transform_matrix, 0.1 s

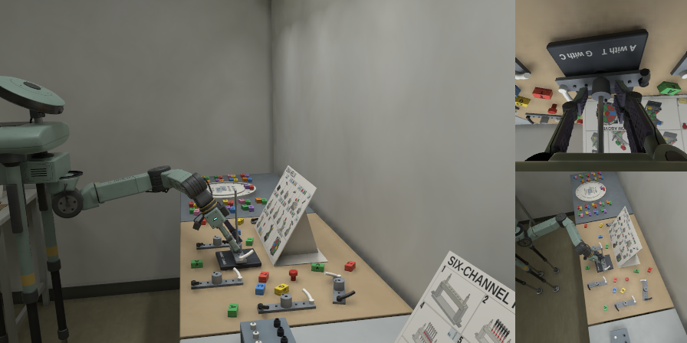R 841 -267 919, 53 -3 -85, 6 100 0, 44. Base. Camera 741 -1769 1478, 12 97 -20, 99 -13 -2
matrix: -0.847 0.058 0.529 0.841 0.049 0.998 -0.030 -0.267 -0.530 0.000 -0.848 0.919; gripper: 0.044
base: 0.000 0.000 0.000

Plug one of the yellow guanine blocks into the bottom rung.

matrix: -0.846 0.058 0.530 0.825 0.050 0.998 -0.030 -0.264 -0.530 0.001 -0.848 0.945; gripper: 0.036
